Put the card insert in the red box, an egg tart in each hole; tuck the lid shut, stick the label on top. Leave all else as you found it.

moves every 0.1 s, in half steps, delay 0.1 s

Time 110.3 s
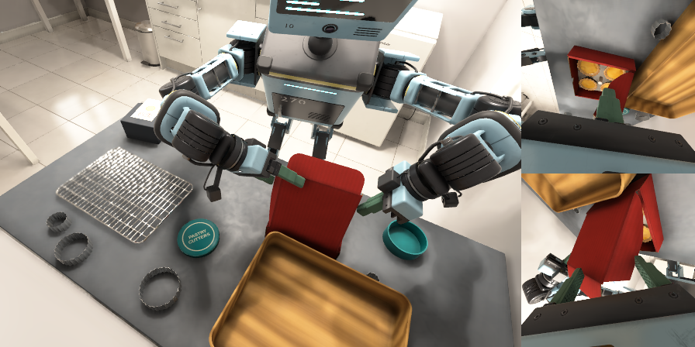C549 R522612342580560508447562558092e453604406 L562622331459590516465500406000e641586374

R520502506509508496500 L493500504500508500500
R516502509507510496500 L496500501500510500500
R512500509505510497500 L498500500500510500500
R511500510503510497500 L498500500500510500500
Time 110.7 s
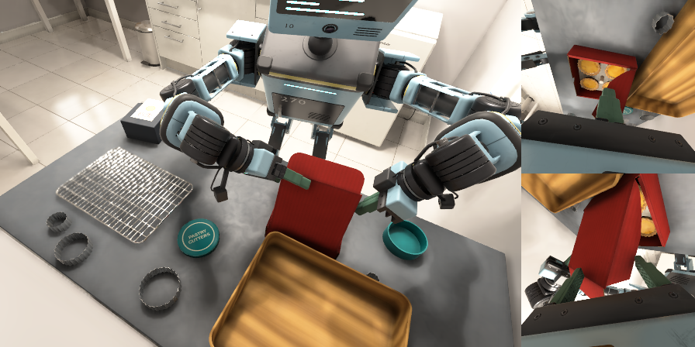C549 R525613343581558507452560564092e453606406 L561622331460590518460500409000e639587373

R511500510502510500500e478498513 L498500500500510500500
R506500507500508500500e484498510 L500500500500508500500
R503500503e491500506 L500500500
L500500500500502500500
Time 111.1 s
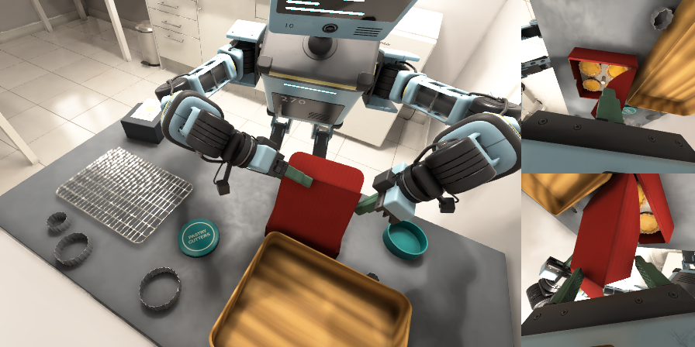C549 R527613345582557503457559568092e450606408 L560622331461590520454500411000e637587372

hold
hold
R496498499
R489496496498500500500 L500500500500498500500
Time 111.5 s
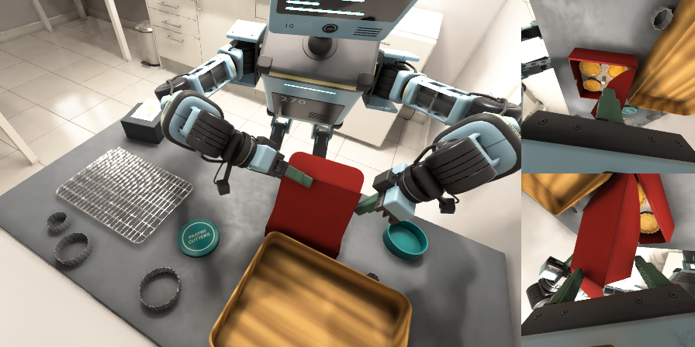C549 R527613345582557503457559568092e449606408 L560622331461590521453500412000e637587372

R490498494492492502500 L500502502500492500500
R496502493489484505500 L501504504500484500500
R506504492487484507500 L501504504500486500500
R509502494489488507500 L500502502500490500500
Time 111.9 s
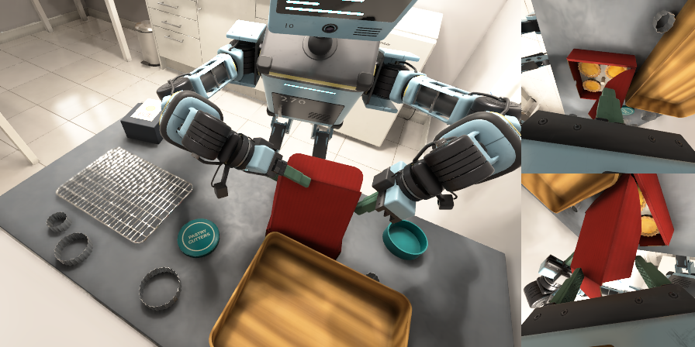C549 R525613344580559506451561562092e451606407 L561622332460590518460500408000e639587373

R511502495491494504500 L497502503
R511502495490498502500
R511500495492500502500 L494500501
hold
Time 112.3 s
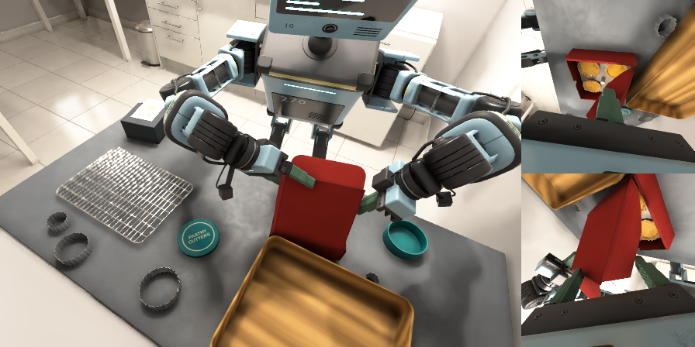C549 R527613343579562504447564556092e453605406 L561623332460590516463500407000e640587373

hold
R504500501
hold
R504500501498500500500
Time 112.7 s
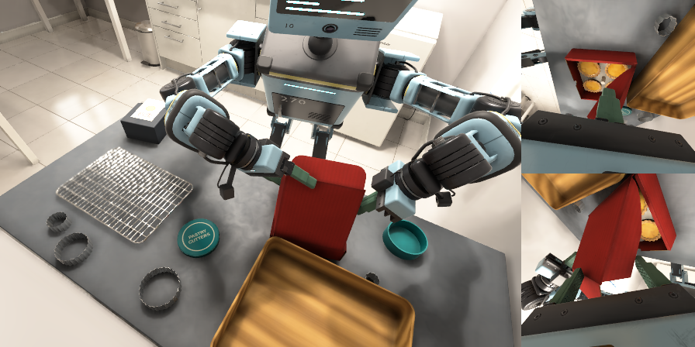C549 R527613342578562504447564555092e454605406 L560623332460590516463500407000e640587373

hold
hold
R494500501 L506500499
R484498502 L516500496
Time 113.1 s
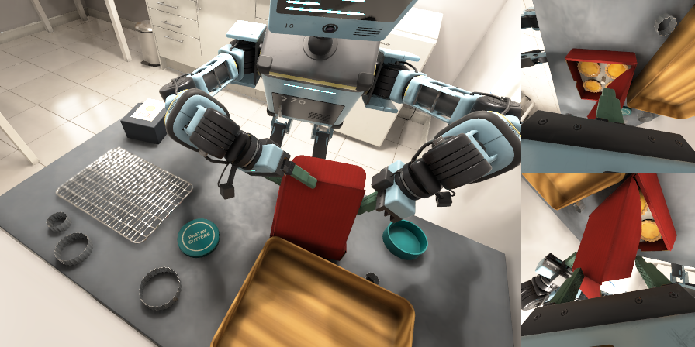C549 R528613342578562503447564555092e453605406 L560623332460590516463500407000e640587373

R478498503 L521500495
R478498503 L521500493
R478498501 L521500493
R477498499 L521500493
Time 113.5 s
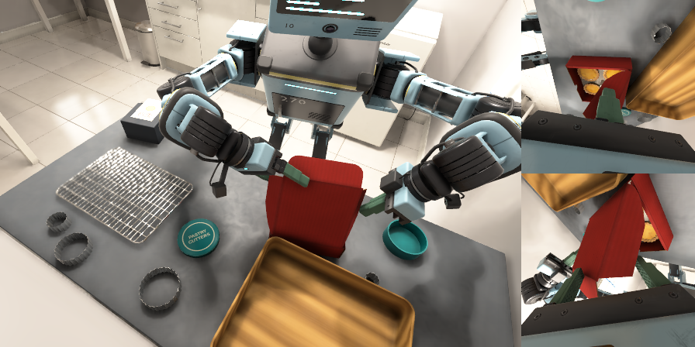C549 R523613343578562503447564555092e451605407 L565623331460590516463500407000e642587374

R475500500 L521504491500498502500
R470500503 L522512489501492504500
R453504509497498503500e473496517 L524530480502482510500
R434506517493496506500e461496526 L524548472503474514500
